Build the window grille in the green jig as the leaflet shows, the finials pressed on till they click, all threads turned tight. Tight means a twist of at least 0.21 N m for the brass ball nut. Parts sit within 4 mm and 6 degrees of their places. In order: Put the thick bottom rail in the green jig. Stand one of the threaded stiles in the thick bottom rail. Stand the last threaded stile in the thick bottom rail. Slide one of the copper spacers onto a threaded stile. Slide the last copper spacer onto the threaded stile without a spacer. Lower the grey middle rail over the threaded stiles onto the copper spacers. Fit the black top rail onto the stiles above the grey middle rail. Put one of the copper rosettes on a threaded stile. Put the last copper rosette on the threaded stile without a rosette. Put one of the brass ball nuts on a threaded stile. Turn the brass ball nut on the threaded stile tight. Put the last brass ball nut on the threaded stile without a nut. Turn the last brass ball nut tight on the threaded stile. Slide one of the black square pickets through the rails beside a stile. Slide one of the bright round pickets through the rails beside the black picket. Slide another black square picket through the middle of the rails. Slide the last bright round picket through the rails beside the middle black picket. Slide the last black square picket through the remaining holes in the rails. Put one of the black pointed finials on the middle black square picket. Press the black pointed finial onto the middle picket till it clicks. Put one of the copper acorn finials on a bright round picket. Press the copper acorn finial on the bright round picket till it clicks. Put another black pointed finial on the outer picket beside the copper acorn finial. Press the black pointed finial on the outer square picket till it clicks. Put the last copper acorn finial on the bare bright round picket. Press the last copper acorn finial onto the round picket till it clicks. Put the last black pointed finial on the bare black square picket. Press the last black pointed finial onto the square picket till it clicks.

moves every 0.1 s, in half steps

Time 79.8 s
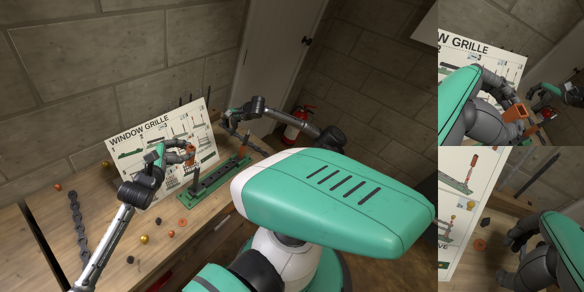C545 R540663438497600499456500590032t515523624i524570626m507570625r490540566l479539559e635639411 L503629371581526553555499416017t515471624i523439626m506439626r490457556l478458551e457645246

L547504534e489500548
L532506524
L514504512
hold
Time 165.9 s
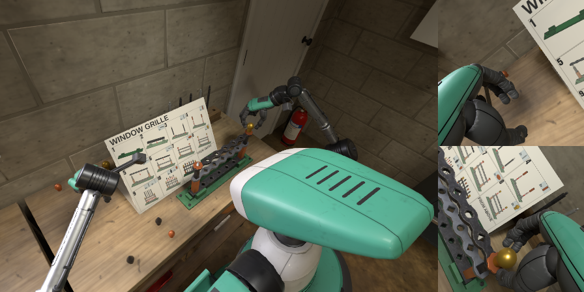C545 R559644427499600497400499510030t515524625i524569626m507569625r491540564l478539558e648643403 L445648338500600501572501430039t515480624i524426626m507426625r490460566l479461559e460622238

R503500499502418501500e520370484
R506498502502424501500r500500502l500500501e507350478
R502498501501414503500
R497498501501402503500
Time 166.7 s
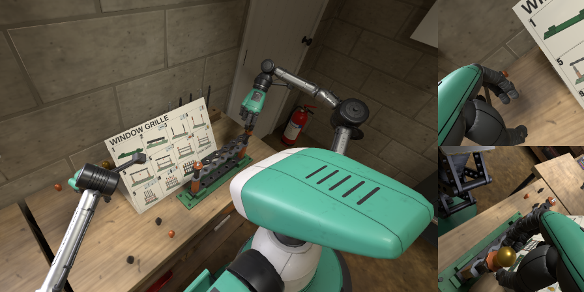C545 R559644428498600498470498405031t515524625i524569626m507569625r491540566l479539560e630603405 L445648338500600501572501430039t515480624i524426626m507426625r490460566l479461559e460622238

R499500497499392502500
R498502499500392500500t500501500e416450492
R498500499502392501500e411414460
R501496498502400501500e425414447
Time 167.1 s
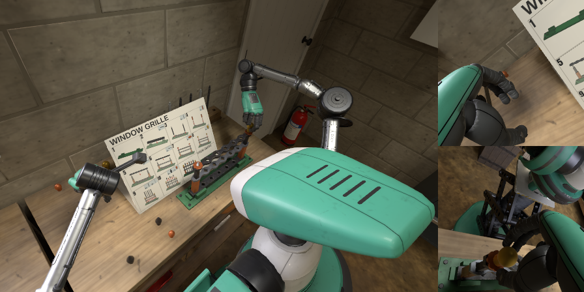C545 R559645427498600497546498411030t515524625i524569626m507569625r491540566l479539560e612592403 L445648338500600501572501430039t515480624i524426626m507426625r490460566l479461559e460622238

R501496498502436501500e457452464
R502498501
hold
hold
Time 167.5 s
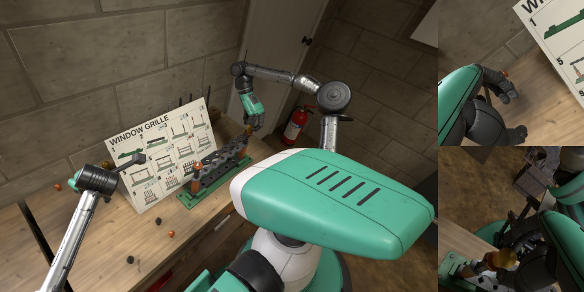C545 R559644427498600498569499428029t515525625i524569626m507569625r491540566l479539560e607586399 L445648338500600501572501430039t515480624i524426626m507426625r490460566l479461559e460622238

R500500500500500500500
hold
R499500497500522500500t500505500i500495500m500495500e512512511
R499502497500564500500t501508498i499495499m500497499r500500499l500500499e539536528
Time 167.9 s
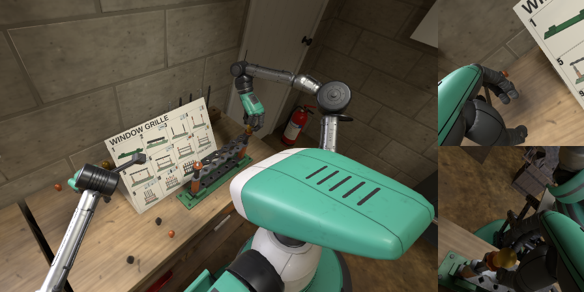C545 R559644427499600498565499424028t515526625i524568626m507568625r491540566l479539560e607587399 L445648338500600501572501430039t515480624i524426626m507426625r490460566l479461559e460622238

R502504501498596499500t502516496i499492498m499494498r500500497l501500498e564558538
R503502502498608499500t503523492i498488496m499491496l501500497
R503500499498608499500t503523492i498487496m499490496r500500497
R502498497499608497500t504523492i498486496m500489496r500500497l501500497e588534494
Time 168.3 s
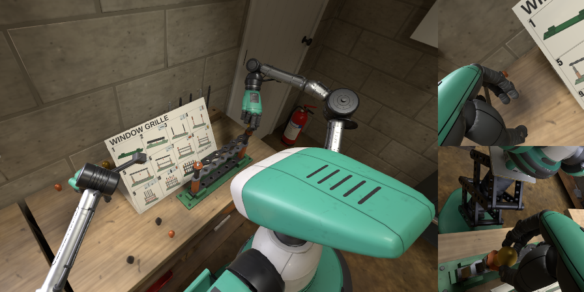C545 R559645427498600498498498400021t514530624i524567625m506566624r491540563l479539557e621595404 L445648338500600501572501430039t515480624i524426626m507426625r490460566l479461559e460622238

R502498497499608497500e602560496
R504498498498608499500r499500497l500500498
R504496498500608500500r499500497l500500498
R504498498499606497500t504519494i498489497m500492497l500500498e587590481
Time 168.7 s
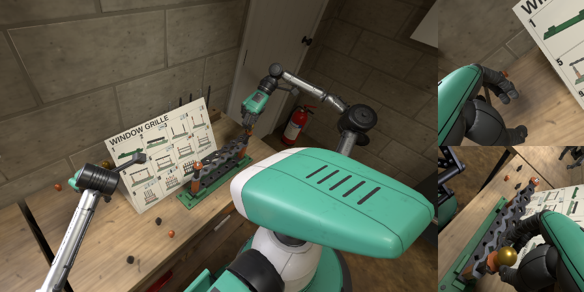C545 R559645427499600498429498430021t514530624i524566625m506565624r490540560l479539554e642608401 L445648338500600501572501430039t515480624i524426626m507426625r490460566l479461559e460622238

R502498497499602497500r500501497l500501498e564634497
R499500497498598499500t504518495l500501498
R497500498500596500500t504517495i498489497m500493498
R497498498499600497500
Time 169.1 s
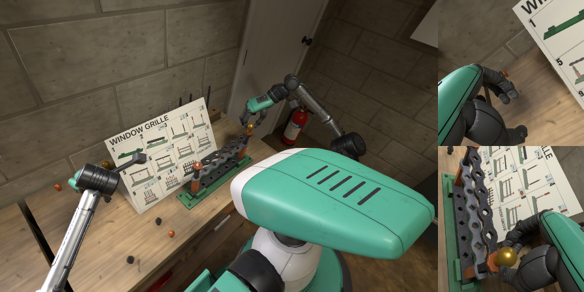C545 R559645426498600497400498493021t514529624i524566625m506565624r490540557l479540552e648640403 L445648338500600501572501430039t515480624i524426626m507426625r490460566l479461559e460622238

R500498500501608496500t504516495i498491497m499494498r500502499l500501499
R501498498501610496500
R502498497499610497500t504515495m500495498
R501498498499608497500r499501499l500501500
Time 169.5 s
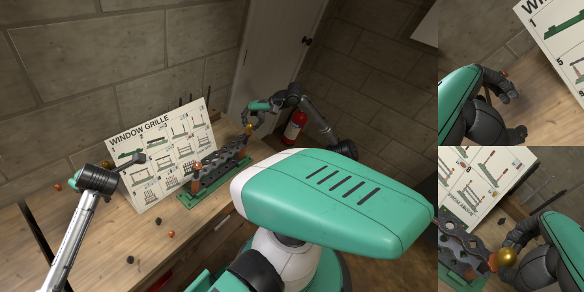C545 R559645426498600497424500564022t514529624i523566625m506565624r490542556l478541551e648643402 L445648338500600501572501430039t515480624i524426626m507426625r490460566l479461559e460622238

R500498500501608496500t504518495i499489497m500494498
R501496498501610496500t504522493i499488496m500492497e493308474
R499496497499610497500t505524492i498487496m500491497
R498496499498608499500i498486496
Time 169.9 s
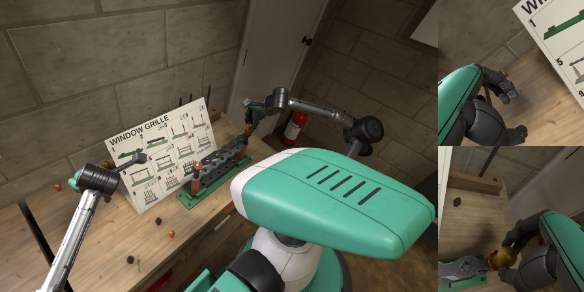C545 R559645426499600497491503600021t514530624i524566625m506565624r489543556l478542551e647609398 L445648338500600501572501430039t515480624i524426626m507426625r490460566l479461559e460622238

R499496502501608498500t504522493
R499496502501608498500t504521493i498487496m499492497
R497496501499608497500t504520494i498489497m499493498
R499496502498608499500t504518495i498490498m500494498
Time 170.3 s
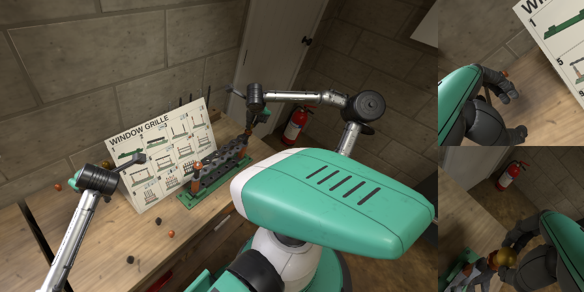C545 R559645426499600498564503577021t514529624i524566625m506565625r489543556l478542551e627586394 L445648338500600501572501430039t515480624i524426626m507426625r490460566l479461559e460622238

R499496502498608499500t504516495m500495498
R502498501498608499500t503515496i498491497e431494514
R502498501498598499500t503513497i498492498m500496499
R502498501498560499500t503511497i499493498m500497499
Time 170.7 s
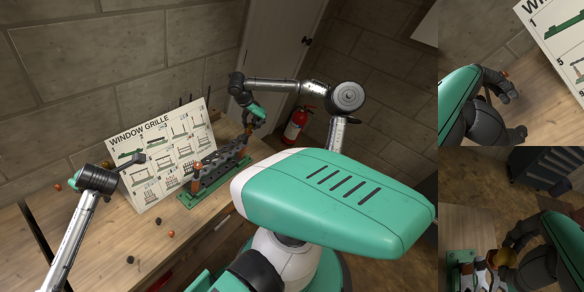C545 R559645427499600497599502512022t515529624i524566625m506565625r489543556l478542551e612583396 L445648338500600501572501430039t515480624i524426626m507426625r490460566l479461559e460622238

R502496501500522500500t503511497i499493498
Rt503510498
Rm500497499
R502498501500490500500t502507498i499495499m500498499
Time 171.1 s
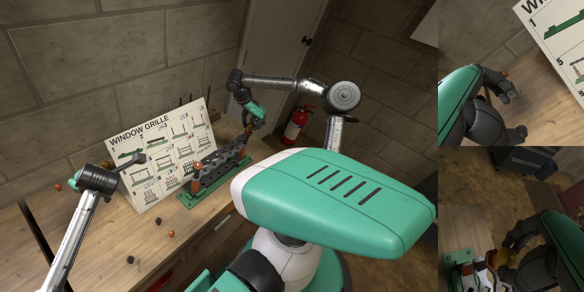C545 R559645427498600498600502503022t515528625i524566625m506565625r489543556l478542551e610583396 L445648338500600501572501430039t515480624i524426626m507426625r490460566l479461559e460622238

R502498501502452501500t500502500i500499500m500499500
R501498498501414503500t500499500i500501500m500501500
R502498497501396503500i500501500m500502500e572518500
R503498499502394501500t499499500i500502500m500503500
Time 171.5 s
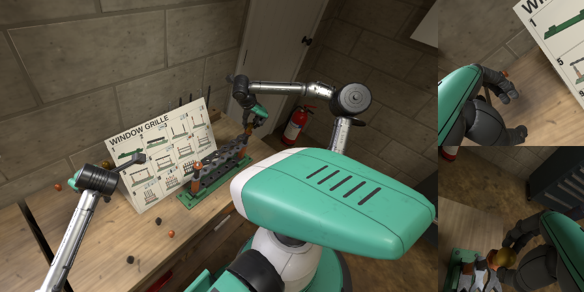C545 R559645426498600497586503551026t515527625i524568626m506567625r489543556l478542551e619585395 L445648338500600501572501430039t515480624i524426626m507426625r490460566l479461559e460622238

R502498501502394501500t500498500i500502500m500503500
R501500498502392501500i500502500
R501500498501392503500t500498499
R501500498501394503500r500500501l500500501
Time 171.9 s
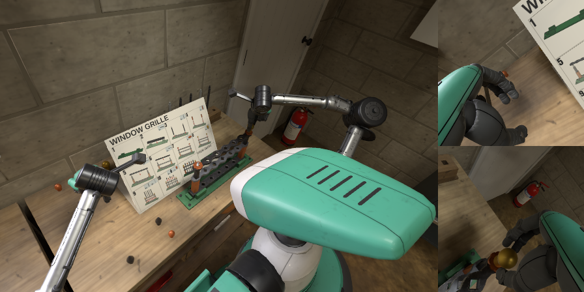C545 R559645426498600497525503597030t515525625i524570626m506569625r489543556l478542551e639597397 L445648338500600501572501430039t515480624i524426626m507426625r490460566l479461559e460622238

R503500499502394501500r500499504l501498503
R501500498502392501500l501497504
R500502500500392500500r500498506l500499504
R502502501500392500500t500501500r500500504l500500502e494652516
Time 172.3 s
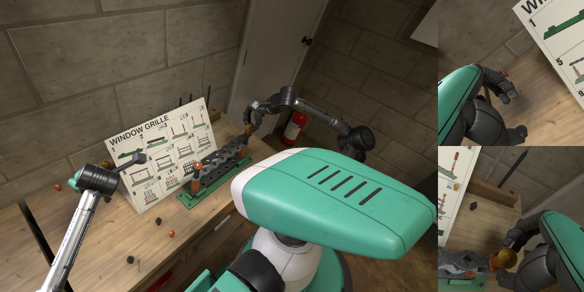C545 R559644426498600497450501586031t515524624i524570626m506569625r490541560l478540555e650630401 L445648338500600501572501430039t515480624i524426626m507426625r490460566l479461559e460622238

R502502501502392501500i500499499r500500504l501500502
R502502501502392501500r500500502l501500502
R502500501502392501500r500500502
R503500499501392503500r500500502l500500502
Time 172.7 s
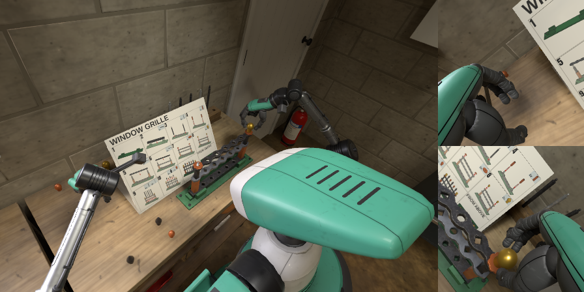C545 R559645426499600498404500526030t515525624i524569625m506569625r490541564l478540557e648645402 L445648338500600501572501430039t515480624i524426626m507426625r490460566l479461559e460622238

R503500499501396503500
R503498502501402503500r500499501e514356486
R502498504502404501500l501500501e486336488
R496498499502396501500
